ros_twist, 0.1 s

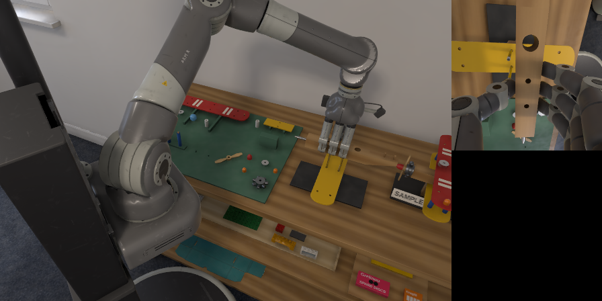R 635 -56 961, -6 -4 -100, -86 -50 8, 26, tips 0 -26 175, 30 24 177, 0 24 177, -30 24 177. Base. Camera -50 -518 1636, 40 63 -67, 84 -55 -2

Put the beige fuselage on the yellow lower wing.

twist: {linear: {x: 0.057, y: 0.012, z: -0.020}, angular: {x: 0.00, y: 0.00, z: 0.00}}
gripper: {position: 0.011}
thumb: {thumb_x: 0.000, thumb_y: 0.000, thumb_z: 0.000}
index: {index_x: 0.000, index_y: 0.000, index_z: 0.000}
middle: {middle_x: 0.000, middle_y: 0.000, middle_z: 0.000}
ring: {ring_x: 0.000, ring_y: 0.000, ring_z: 0.000}
cmd_vel: {linear: {x: 0.000, y: 0.000}, angular: {z: 0.00}}
